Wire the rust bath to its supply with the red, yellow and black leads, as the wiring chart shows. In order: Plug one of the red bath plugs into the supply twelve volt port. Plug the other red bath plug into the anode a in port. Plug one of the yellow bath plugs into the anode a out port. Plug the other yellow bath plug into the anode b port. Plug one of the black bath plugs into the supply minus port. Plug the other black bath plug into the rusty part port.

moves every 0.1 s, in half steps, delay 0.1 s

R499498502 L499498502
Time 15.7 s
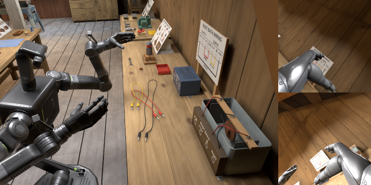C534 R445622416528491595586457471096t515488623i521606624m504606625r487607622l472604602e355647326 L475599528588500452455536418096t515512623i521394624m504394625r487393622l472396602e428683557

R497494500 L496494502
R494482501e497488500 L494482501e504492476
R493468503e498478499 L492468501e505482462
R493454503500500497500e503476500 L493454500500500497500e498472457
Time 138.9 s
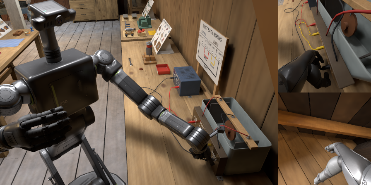C534 R447581346585491552544457421096t515488623i521606624m504606625r487607622l472604602e322617339 L570698405545586476514466407023t517480607i517426608m506457574r490460566l479461559e505658453

L474454499500508500500e507502515
L471458497498514499500e533482540
L467464499500518500500e554460560
L462470502500522503500e556450563
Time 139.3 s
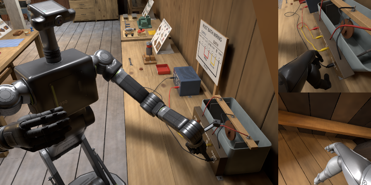C534 R447581346585491553544457421096t515488623i521606624m504606625r487607622l472604602e322617339 L564689404544585472507466406028t516483607i516423608m506457574r490460566l479461560e507657457

L453466501500528503500e547450558
L444460500499534502500e540452550
L438458498499536502500e532456542
L438456498500536503500e526458533
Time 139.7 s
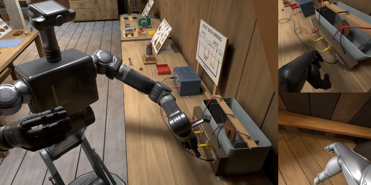C534 R447581346585491553544457421096t515488623i521606624m504606625r487607622l472604602e322617339 L554682403538585464488466407028t516483607i516423608m506457574r490460566l479461560e517648469

L443458497500534503500e522462525
L449460496499532502500e516468519
L459468496499526502500e511474512
L472476498499518502500e507482507
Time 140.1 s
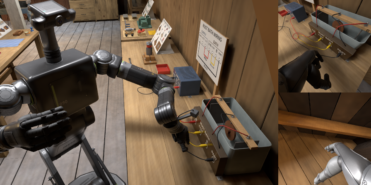C534 R447581346585491553544457421096t515488623i521606624m504606625r487607622l472604602e322617339 L542674402528586457467466412028t516483607i516423608m506457574r490460566l479461560e522640475

L486488500e503492502
hold
L499498502500500500500
hold
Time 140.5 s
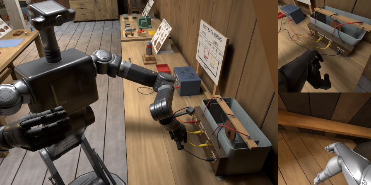C534 R447581346585491553544457421096t515488623i521606624m504606625r487607622l472604602e322617339 L539672402525586455463466414028t516483607i516423608m506457574r490460566l479461560e523638476

hold
L502498501
hold
hold
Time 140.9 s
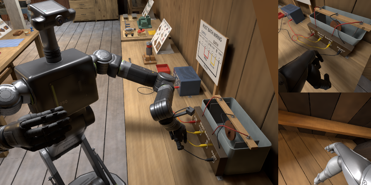C534 R447581346585491553544457421096t515488623i521606624m504606625r487607622l472604602e322617339 L539672402525586455463466414028t516483607i516423608m506457574r490460566l479461560e523638476

hold
hold
hold
hold
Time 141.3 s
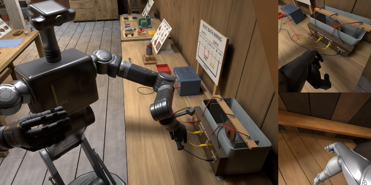C534 R447581346585491553544457421096t515488623i521606624m504606625r487607622l472604602e322617339 L539672402525586455463466414028t516483607i516423608m506457574r490460566l479461560e523638476

hold
hold
hold
hold
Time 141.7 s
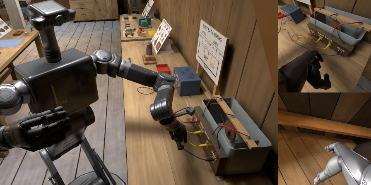C534 R447581346585491552544457421096t515488623i521606624m504606625r487607622l472604602e322617339 L539672402525586455463466414028t516483607i516423608m506457574r490460566l479461560e523638476

hold
hold
hold
hold
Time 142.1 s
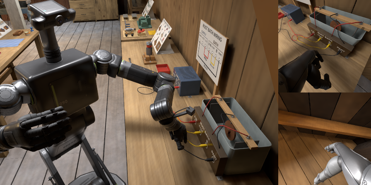C534 R447581346585491552544457421096t515488623i521606624m504606625r487607622l472604602e322617339 L539672402525586455463466414028t516483607i516423608m506457574r490460566l479461560e523638476

done
